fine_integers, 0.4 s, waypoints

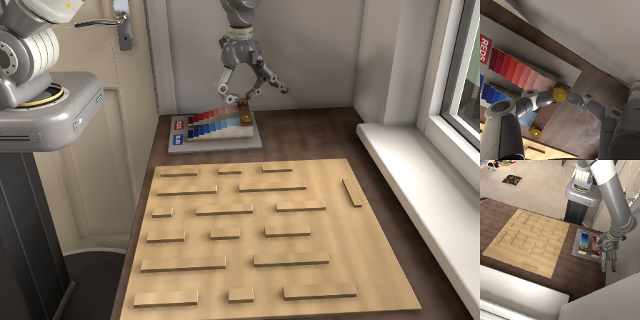R 499 287 71, 0 3 -100, 84 54 1, 21, tips 0 -24 158, 30 125 157, 0 21 160, -30 122 159. Camera 549 -877 548, -5 86 -50, 100 4 -2
49906,28659,7084,-14939,-27482,-362,2108,0,-2372,15801,3034,12507,15660,0,2066,16030,-3034,12235,15916

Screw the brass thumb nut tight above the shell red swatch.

49919,28645,7081,-17193,-26133,-321,440,0,-2070,15603,3034,12142,16026,0,1405,15693,-3034,12214,15935
